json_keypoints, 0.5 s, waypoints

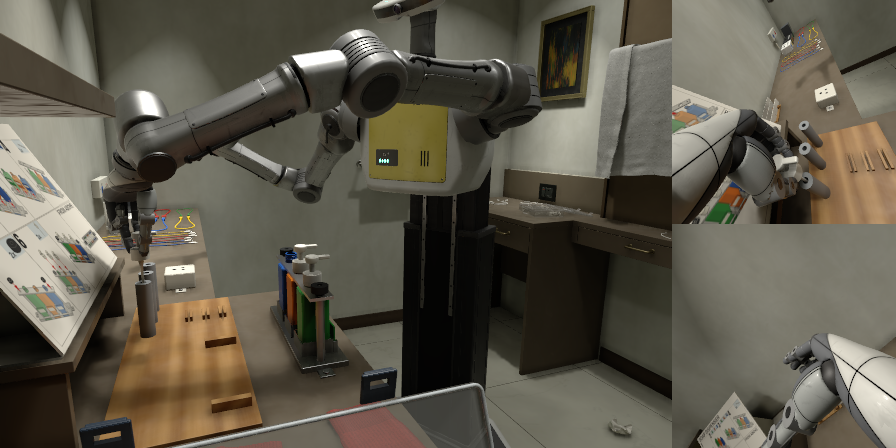R 411 -561 375, 76 65 -3, 65 -76 -9, 104, tips 9 -10 133, 25 112 135, 7 113 135, -11 113 131. L 696 -178 176, 0 0 -100, 9 100 0, 23, tips 15 -30 134, 26 -69 136, 7 -69 136, -11 -46 61. Base. Camera 1033 573 361, -74 -65 -20, -66 75 -1
{"right": {"points": [319.6, -638.7, 379.3, 370.7, -513.8, 380.5, 450.6, -607.6, 369.7], "thumb": [8.8, -10.0, 133.1], "index": [24.9, 112.2, 134.9], "middle": [6.5, 112.7, 135.3], "ring": [-11.4, 113.1, 131.3]}, "left": {"points": [695.4, -178.5, 296.3, 697.6, -156.8, 176.3, 693.9, -199.9, 176.2], "thumb": [15.2, -29.8, 133.9], "index": [25.7, -69.2, 135.6], "middle": [6.8, -69.3, 135.7], "ring": [-10.7, -45.8, 60.5]}, "base": [0.0, 0.0, 0.000]}

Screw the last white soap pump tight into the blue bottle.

{"right": {"points": [319.5, -639.0, 379.1, 370.6, -514.0, 380.3, 450.5, -607.8, 369.6]}, "left": {"points": [663.3, -158.5, 399.3, 664.5, -144.3, 279.3, 662.1, -172.5, 279.3], "thumb": [16.1, -42.9, 130.7], "index": [24.7, -62.7, 133.9], "middle": [6.6, -62.1, 133.2], "ring": [-10.7, -46.3, 60.2]}, "base": [0.0, -0.1, 0.000]}
